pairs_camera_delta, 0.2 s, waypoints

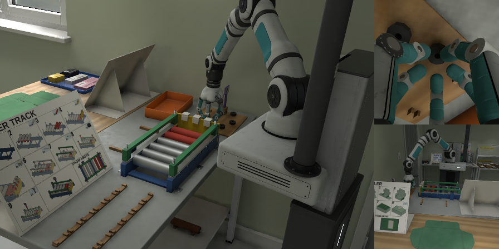R 102 -29 1759, -7 91 42, -78 -31 54, 29, tips 0 -25 145, 20 -7 144, 12 17 144, -13 18 144, -21 -7 144. Base. Camera 756, 7 -90 -42

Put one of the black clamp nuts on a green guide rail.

position x=-1 y=+4 z=+1 rotation rx=+0.3 ry=-0.3 rz=+0.0 grip=+10 thumb thumb_x=+0 thumb_y=-2 thumb_z=+2 index index_x=+6 index_y=-2 index_z=+3 middle middle_x=+4 middle_y=+5 middle_z=+3 ring ring_x=-4 ring_y=+5 ring_z=+3 little little_x=-6 little_y=-1 little_z=+3 | base forward=+0 left=+0 turn_left=+0.0
